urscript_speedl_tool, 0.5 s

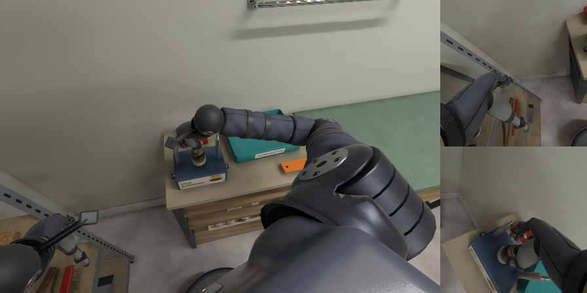R -105 502 408, 0 100 0, -65 0 76, 42, tips 13 17 124, 23 74 126, 7 74 125, -10 40 66, -22 39 60. L -340 485 112, 0 100 0, 68 0 -73, 96, tips 15 12 123, 21 -106 124, 4 -106 125, -13 -107 122, -28 -104 102. Base. Head -43 50. Camera 685, 0 77 64, 100 0 0

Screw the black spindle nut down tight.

speedl(in_tool([-0.068, 0.015, -0.001, 0.00, 0.00, 0.00]), a=5) # right
rq_move(153) # right
set_thumb([0.001, 0.002, 0.000]) # right
set_index([0.000, 0.000, 0.000]) # right
set_middle([0.000, 0.000, 0.000]) # right
set_ring([0.000, 0.000, 0.000]) # right
set_little([0.000, 0.000, 0.000]) # right
speedl(in_tool([0.002, 0.000, 0.000, 0.00, 0.00, 0.00]), a=5) # left
rq_move(0) # left
set_thumb([0.000, 0.000, 0.000]) # left
set_index([0.000, 0.000, 0.000]) # left
set_middle([0.000, 0.000, 0.000]) # left
set_ring([0.000, 0.000, 0.000]) # left
set_little([0.000, 0.000, 0.000]) # left
set_base([0.000, 0.000, 0.004])
set_head([0.00, 0.00])
